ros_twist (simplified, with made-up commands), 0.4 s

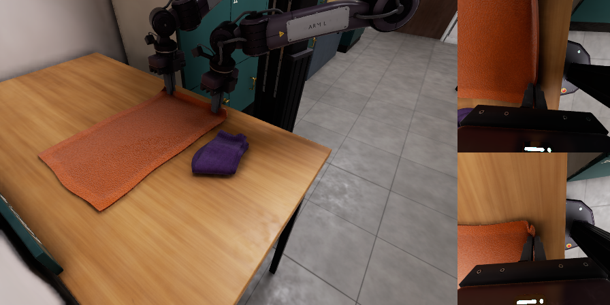R 294 -146 824, 5 3 -100, -98 -19 -5, 3. L 245 41 825, 7 -13 -99, -98 -19 -5, 3. Base. Camera 636 546 1227, -49 -55 -68, -76 65 2

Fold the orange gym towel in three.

right_twist: {linear: {x: -0.146, y: -0.028, z: 0.178}, angular: {x: 0.13, y: 0.27, z: 0.04}}
right_gripper: {position: 0.001}
left_twist: {linear: {x: -0.125, y: -0.029, z: 0.179}, angular: {x: -0.31, y: 0.17, z: 0.03}}
left_gripper: {position: 0.000}
cmd_vel: {linear: {x: 0.000, y: 0.000}, angular: {z: 0.000}}
